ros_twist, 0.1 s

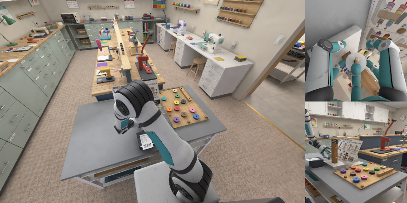R 561 100 91, 53 -61 -59, 14 -62 77, 57, tips 0 -53 147, 50 -17 147, 19 30 148, 12 -17 94, -33 -11 148. Base. Camera 20 166 843, 67 -20 -71, -28 -96 0

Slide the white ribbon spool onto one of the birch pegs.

twist: {linear: {x: 0.002, y: -0.075, z: 0.006}, angular: {x: 0.00, y: 0.00, z: 0.00}}
gripper: {position: 0.042}
thumb: {thumb_x: 0.000, thumb_y: 0.000, thumb_z: 0.000}
index: {index_x: 0.000, index_y: 0.000, index_z: 0.000}
middle: {middle_x: 0.000, middle_y: 0.000, middle_z: 0.000}
ring: {ring_x: 0.000, ring_y: 0.000, ring_z: 0.000}
little: {little_x: 0.000, little_y: 0.000, little_z: 0.000}
cmd_vel: {linear: {x: 0.000, y: 0.000}, angular: {z: 0.00}}
